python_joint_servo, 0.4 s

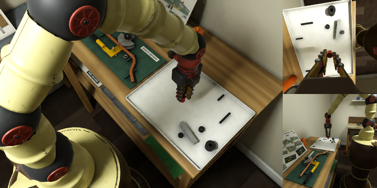R joints 15 5 36 102 -1 38 91, 495 -129 132, -1 -1 -100, -96 27 1, 20. Torso joints 266. Camera 68 -328 943, 36 35 -86, 61 -79 -7
arm.servo_j([0.268, 0.079, 0.631, 1.775, -0.014, 0.663, 1.592])
arm.gripper.move(0.020)
torso.move(0.266)

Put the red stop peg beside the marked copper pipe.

arm.servo_j([-0.003, 0.102, 0.621, 1.747, 0.001, 0.678, 1.865])
arm.gripper.move(0.000)
